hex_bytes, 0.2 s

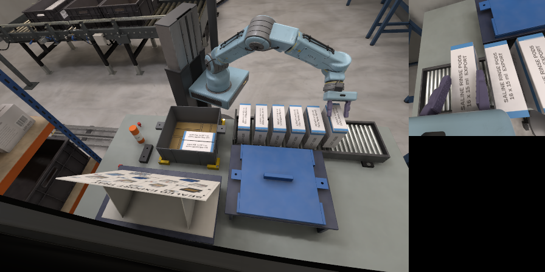R 434 616 517, -15 60 -79, -99 -2 17, 48. Base. Camera 813, -9 80 59, 99 12 0

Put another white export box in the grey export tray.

9848296E3806809803762800800800
